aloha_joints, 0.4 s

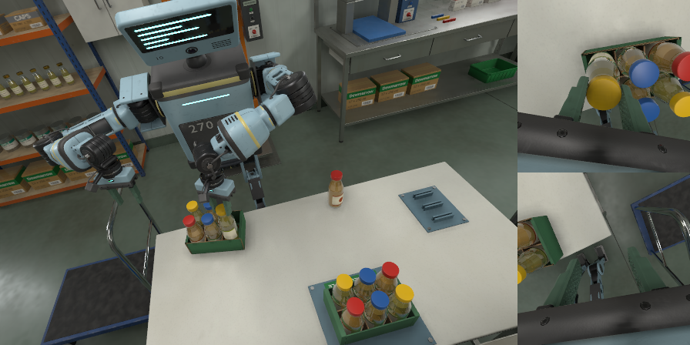R joints 84 73 -60 132 89 -100 69, 345 -324 238, 9 -1 -100, -20 -98 -1, 60. L joints 119 8 -110 92 103 -69 48, 448 -21 200, 8 -4 -100, -53 -85 -1, 39. Torso joints 499. Base. Camera 1046 101 878, -73 2 -68, 17 97 -15
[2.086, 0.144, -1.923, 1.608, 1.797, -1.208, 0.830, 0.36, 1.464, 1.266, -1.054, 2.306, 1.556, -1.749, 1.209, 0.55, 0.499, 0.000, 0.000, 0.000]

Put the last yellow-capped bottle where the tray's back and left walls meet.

[2.037, 0.129, -1.974, 1.598, 1.750, -1.151, 0.842, 0.00, 1.465, 1.266, -1.052, 2.307, 1.557, -1.750, 1.210, 0.55, 0.499, 0.000, 0.000, 0.000]
